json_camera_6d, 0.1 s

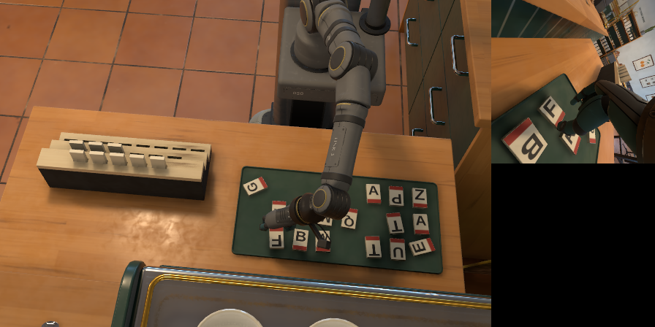R 72 155 1404, 0 33 94, -100 0 1, 25, tips 12 13 105, 12 65 106, 6 36 62. Base. Camera 1334, -1 -51 -86
{"arm": {"position": [0.072, 0.155, 1.404], "rotation": [-0.006, 0.944, -0.331, -1.000, -0.005, 0.005], "gripper": 0.025, "thumb": [0.012, 0.013, 0.105], "index": [0.012, 0.065, 0.106], "middle": [0.006, 0.036, 0.062]}, "base": [0.000, 0.000, 0.000]}

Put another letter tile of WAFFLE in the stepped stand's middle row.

{"arm": {"position": [0.073, 0.156, 1.404], "rotation": [-0.006, 0.944, -0.331, -1.000, -0.005, 0.005], "gripper": 0.025, "thumb": [0.012, 0.012, 0.105], "index": [0.012, 0.066, 0.106], "middle": [0.006, 0.036, 0.062]}, "base": [0.000, 0.000, 0.000]}
